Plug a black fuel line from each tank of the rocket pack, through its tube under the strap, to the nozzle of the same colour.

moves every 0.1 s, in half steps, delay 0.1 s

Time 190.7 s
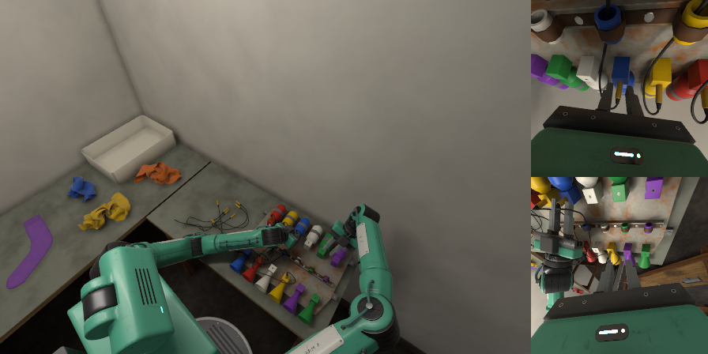C549 R566745359452585479579531446022e568674283 L541776396554570546436500576024e426774377

L465438481507506512500
L461424486519514535500e534448545
L463416497527524556500
L465416505529528567500
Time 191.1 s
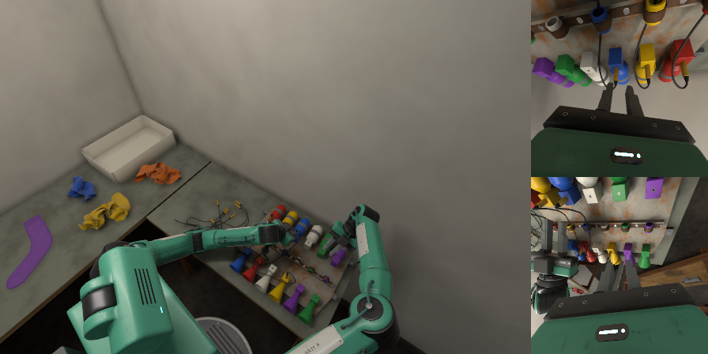C549 R566745359452585479579531446022e568674283 L534762393546574549442483580024e428769381

L469424507525528564540
L473438505515524552540e540408551
L476452503510520540540e517374578
L477458505508516537540e505344590
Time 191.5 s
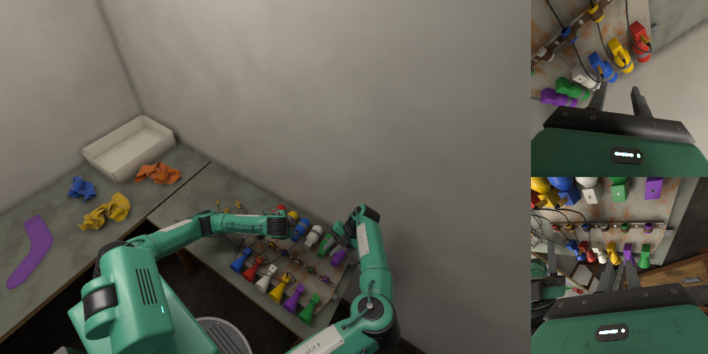C549 R566745359452585479579531447022e568674283 L528748394523581554472453584056e439750392

L464458506507518543537e499328580
L443458502506524552500e493316562
L422462498503530563500e486318543
Re497500511 L407476493498532571500e484338524
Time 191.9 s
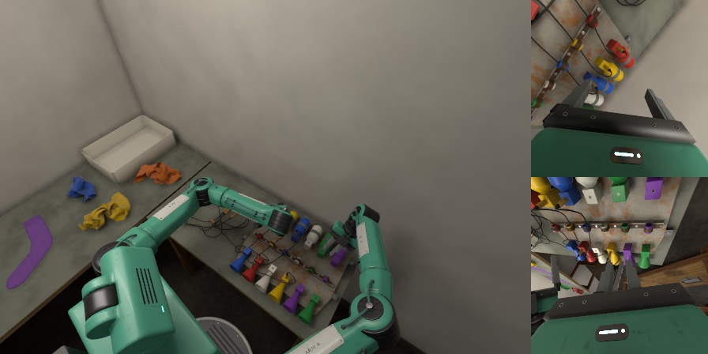C549 R566745359452585479579531446022e568674283 L519740395504582557504443582101e439715409

L399490488493532574500e486364508
L397500488489532574500e487386498
L400502486483532573500e492400491
L401506483479532573500e499404482
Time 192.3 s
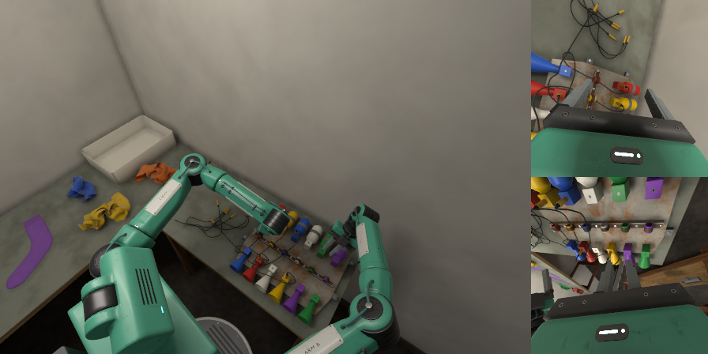C549 R566745359452585479579531446022e568674283 L499738393474579556550462578101e436685412

L403518482478528567500e503410475
L412540486481518546500e503434477
L428556490488508526500e506454480
L455558492e514478485
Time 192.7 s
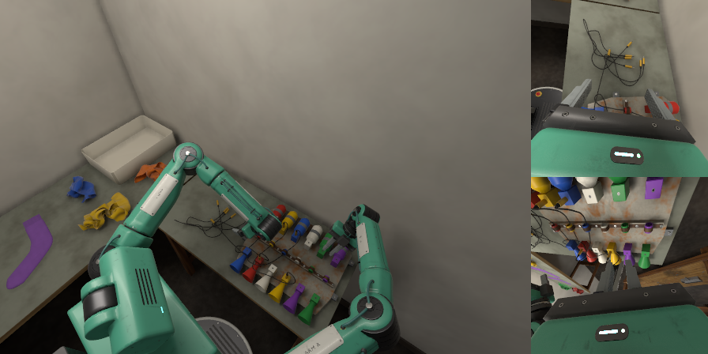C549 R566745359452585479579531447022e568674283 L479744390452571551571497570101e435666408

L480546494e515502493
L493524497e507510500
hold
hold
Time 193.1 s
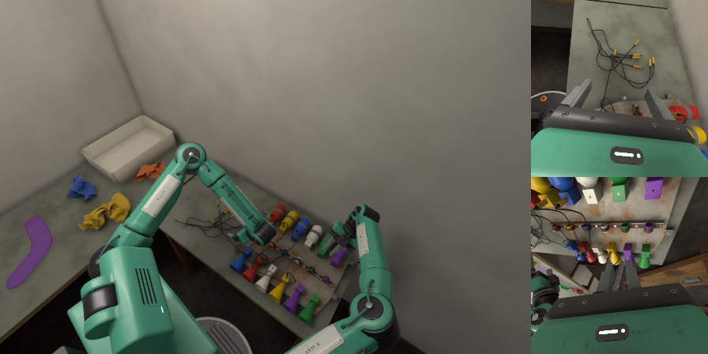C549 R566745359452585479579531446022e568673283 L475752390450570551571500570101e437664406

hold
hold
L475512517499502498460
L450526537496502498460
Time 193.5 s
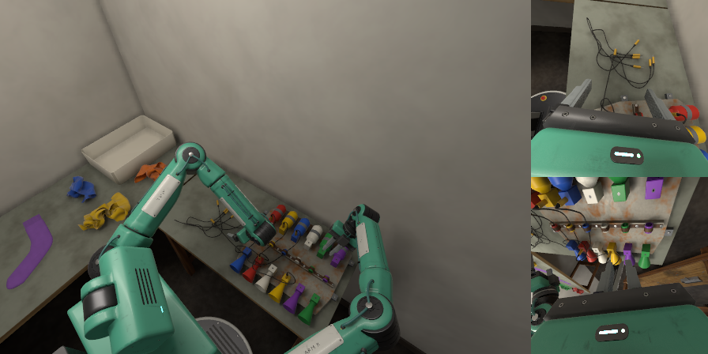C549 R566745359452585479579531447022e568673283 L475752390451571551571500570101e437664406

L425538557495500496460
L412544567494500494476e409518543
L407548570494500494500e400516539
L409548569495500496500e394526538
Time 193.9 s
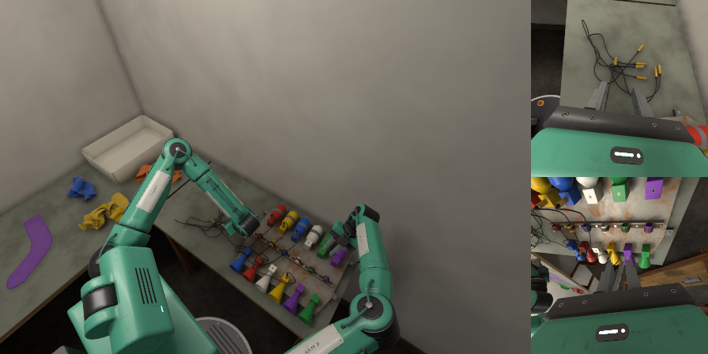C549 R566745359452585479579531446022e568673283 L459761402453574548572500570047e422667414

L411552570495500496500e379556540
L413558569495500496500e372580535
L425572557497500495500e391596524
L443582541498500497500e422588514
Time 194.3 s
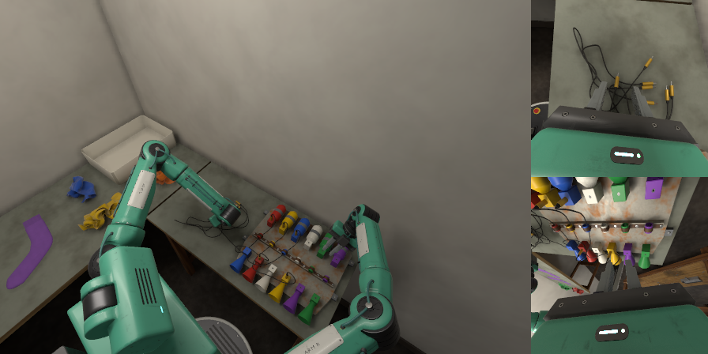C549 R566745359452585479579531446022e568673283 L441773417456578545572501570047e397677422

L470574523e466574506
L487558510e486558504
L499528498e497534502
L498508497e503510501
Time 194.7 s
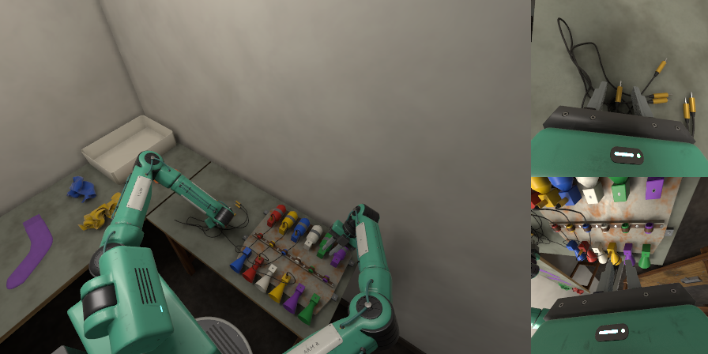C549 R566745359452585479579531446022e568674283 L435788422456578544572501570047e386693424

Le503500501
hold
hold
L502498499
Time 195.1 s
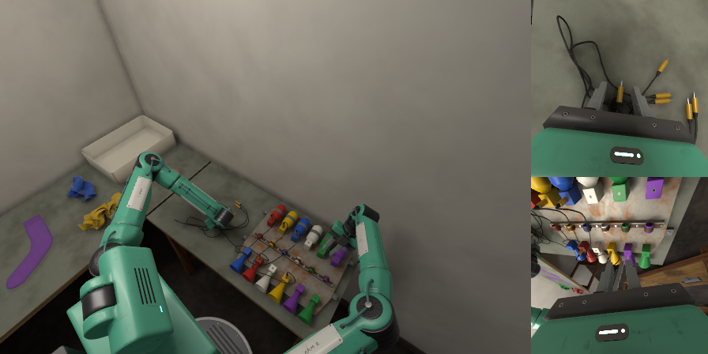C549 R566745359452585479579531446022e568673283 L435788421456578544572500570047e385694424

hold
hold
L504504495502502499476
L508510490502502499469
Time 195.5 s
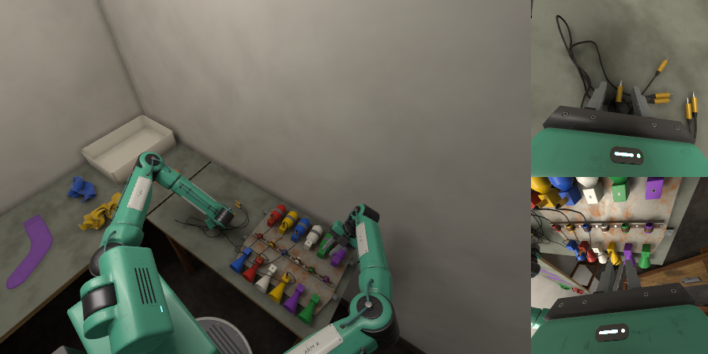C549 R566745359452585479579531446022e568673283 L435788421457578545572500570045e385694424

L501508486
L492502486
L489506490
L494512494
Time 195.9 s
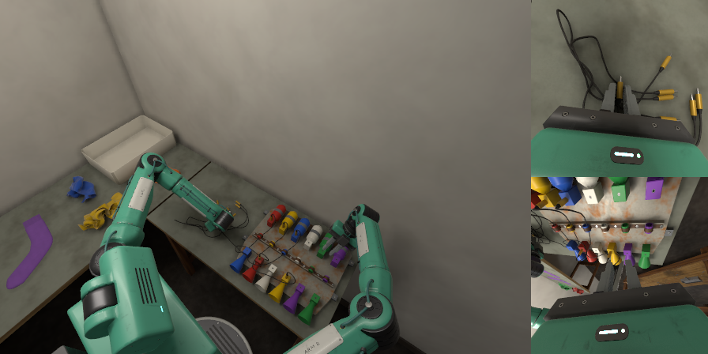C549 R566745359452585479579531446022e568673283 L435790419457578545572499569016e387696424

hold
L499502498
hold
L499498498500500500485
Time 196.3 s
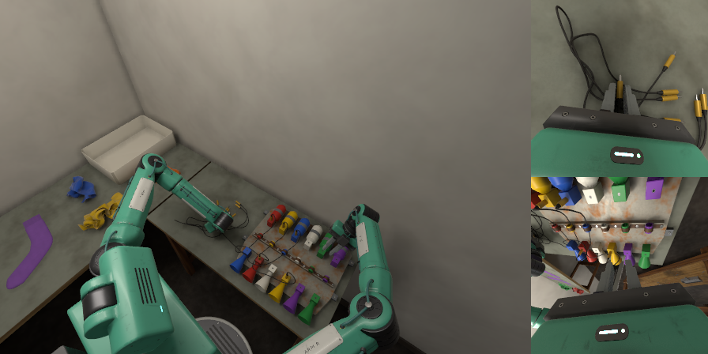C549 R566745359452585479579531446022e568673283 L434792419457578545572499569016e387697424

hold
hold
hold
hold
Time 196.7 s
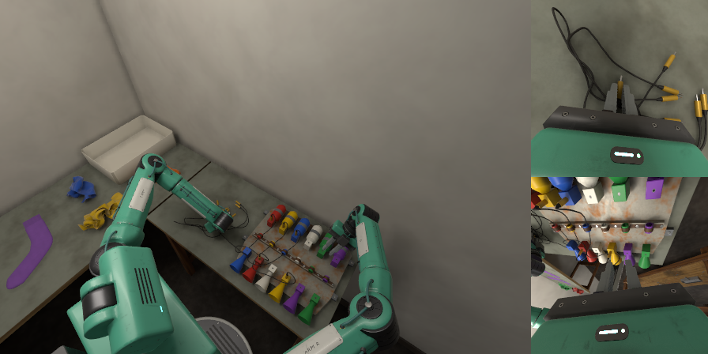C549 R566745359452585479579531446022e568673283 L434792419457578545572500569010e387697424

hold
L503468493
L508438486504494495500
L519424470519474474500
L528428457535454453500e502482499
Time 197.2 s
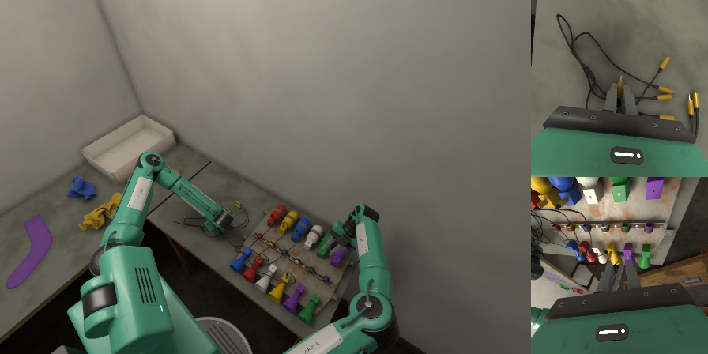C549 R566745359452585479579531446022e568673283 L435786418458578545571498570010e385694424

L540438446540446443500e515492502
L548448436537444438500
L550458432533442435500
L552462431531442435500e569492498
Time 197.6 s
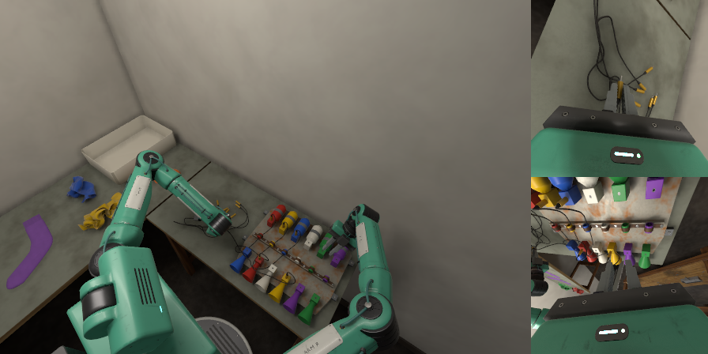C549 R566745359452585479579531446022e568674283 L443772407470579554533456583010e388693424

L554462430527440432500e589462493
L555460429524442432500e598446488
L555462432520444429500e597450479
L555462432517444427500e599442471
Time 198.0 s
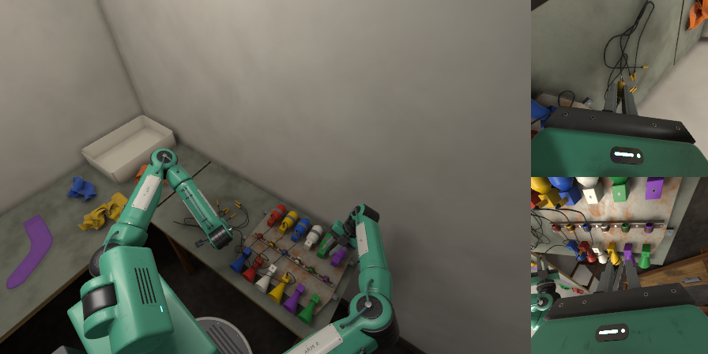C549 R566745359452585479579531446022e568673283 L455764393485578561472438573010e404688422

L557462433513444425500e599438463
L560464433510444424500e602436452
L567480441506446424500e591476457
L573502454503448428500e576524471
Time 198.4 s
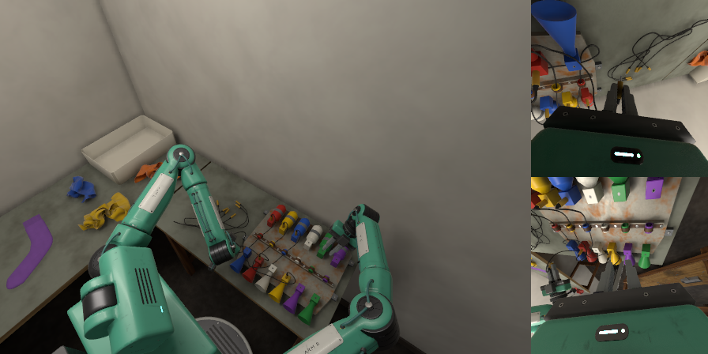C549 R566745359452585479579531446022e568673283 L467757379500574567419461544010e426675415

L567538483500462446500e552558485
L555568506500478465500e534562494
L533570513
L513554506
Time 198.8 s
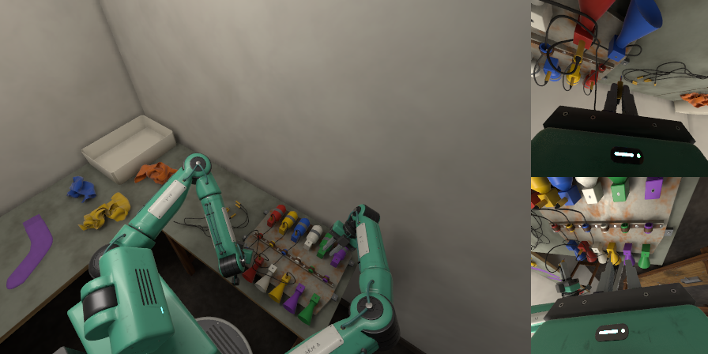C549 R566745359452585479579531447022e568674283 L482764375510571570402497517010e439683410

L502530503
hold
hold
hold
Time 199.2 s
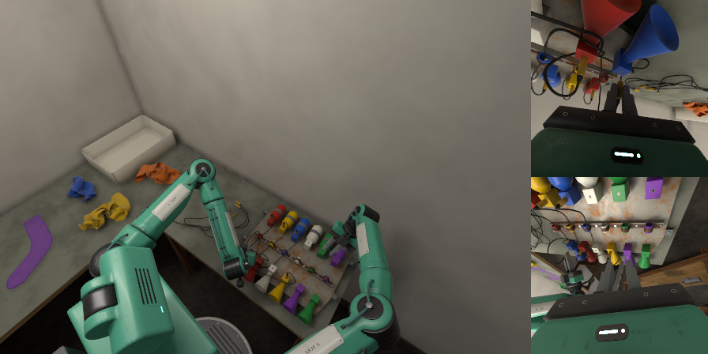C549 R566745359452585479579531447022e568673283 L484771376511571570401499517010e441688410

hold
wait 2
L498502501501500497500
L499506503
L499508503
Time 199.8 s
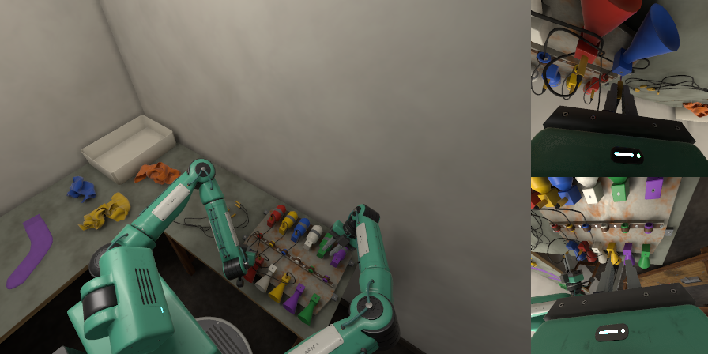C549 R566745359452585479579531446022e568673283 L484772376512571570401499517010e440689410

L500508500
L499510498
L499512498
L497514499
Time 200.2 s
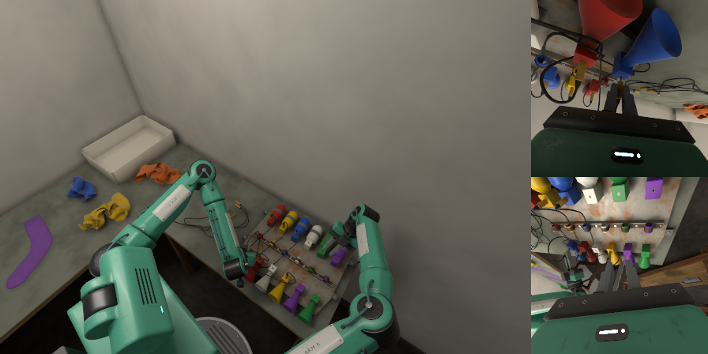C549 R566745359452585479579531446022e568673283 L484774376512571570401499517010e441690410

L497518499
L499526498
L499528498e507516496
L497526499
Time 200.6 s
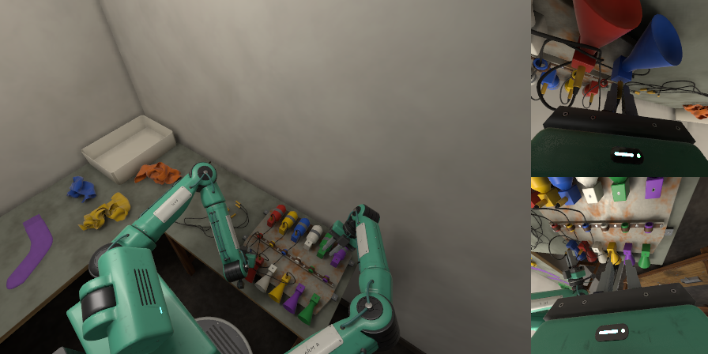C549 R566745359452585479579531447022e568673283 L484776376512569571401500517010e441693410

hold
hold
hold
L497514499
L499508498
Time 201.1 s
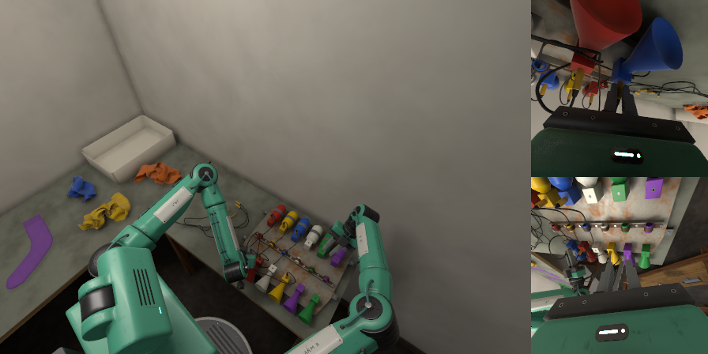C549 R566745359452585479579531447022e568674284 L484777376512569572401500517010e442693409

L499502498
L499496498
hold
hold
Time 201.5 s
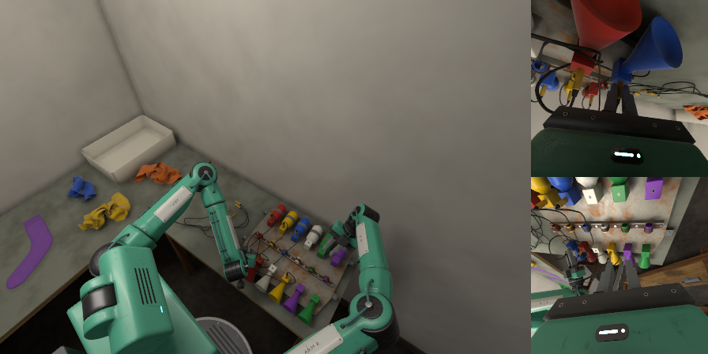C549 R566745359452585479579531446022e568673283 L484777376512570570401499517010e441693410

L499494498500500500514
hold
hold
hold
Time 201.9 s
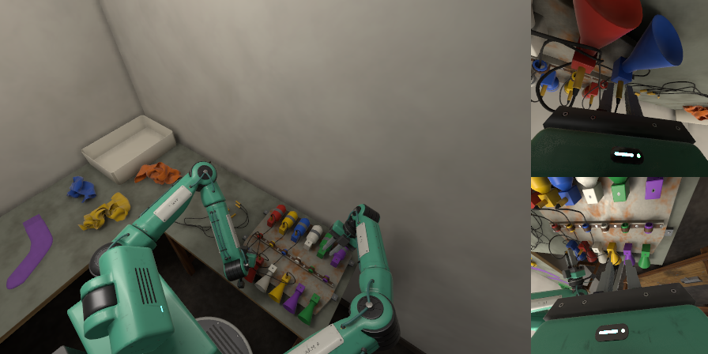C549 R566745359452585479579531447022e568673283 L484776376511571570401499517024e441692410

L495496496
L490472480
L487442466499504503500e506466494
L477418470494522520500e481428504
